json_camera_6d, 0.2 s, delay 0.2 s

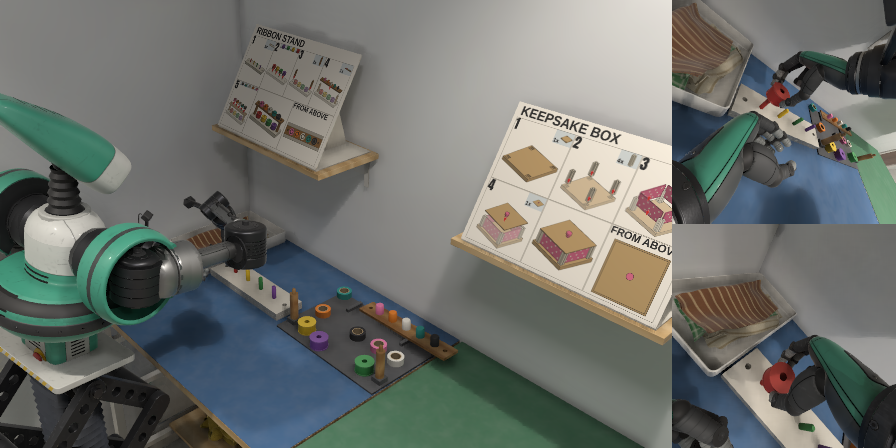R -288 77 2117, -4 88 48, 49 -40 77, 41, tips 15 18 124, 24 74 125, 6 74 125, -10 42 56, -22 41 51. L -374 130 2032, 71 53 -47, -61 11 -79, 22, tips 15 -28 124, 21 -66 126, 4 -66 125, -13 -66 122, -27 -68 109. Base. Camera 1165, 1 -88 -47
{"right": {"position": [-0.288, 0.077, 2.117], "rotation": [-0.870, -0.266, 0.415, 0.491, -0.401, 0.773], "gripper": 0.041, "thumb": [0.015, 0.018, 0.124], "index": [0.024, 0.074, 0.125], "middle": [0.006, 0.074, 0.125], "ring": [-0.010, 0.042, 0.056], "little": [-0.022, 0.041, 0.051]}, "left": {"position": [-0.374, 0.130, 2.032], "rotation": [0.365, -0.839, -0.404, -0.608, 0.114, -0.786], "gripper": 0.022, "thumb": [0.015, -0.028, 0.124], "index": [0.021, -0.066, 0.126], "middle": [0.004, -0.066, 0.125], "ring": [-0.013, -0.066, 0.122], "little": [-0.027, -0.068, 0.109]}, "base": [0.000, 0.000, 0.000]}

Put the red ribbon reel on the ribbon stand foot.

{"right": {"position": [-0.290, 0.081, 2.123], "rotation": [-0.870, -0.266, 0.415, 0.491, -0.401, 0.773], "gripper": 0.026, "thumb": [0.016, 0.036, 0.120], "index": [0.023, 0.064, 0.123], "middle": [0.006, 0.065, 0.122], "ring": [-0.011, 0.042, 0.056], "little": [-0.021, 0.041, 0.051]}, "left": {"position": [-0.374, 0.130, 2.032], "rotation": [0.365, -0.839, -0.404, -0.608, 0.114, -0.786], "gripper": 0.022, "thumb": [0.015, -0.028, 0.124], "index": [0.021, -0.065, 0.125], "middle": [0.004, -0.066, 0.125], "ring": [-0.013, -0.066, 0.122], "little": [-0.027, -0.068, 0.109]}, "base": [0.000, 0.000, 0.000]}
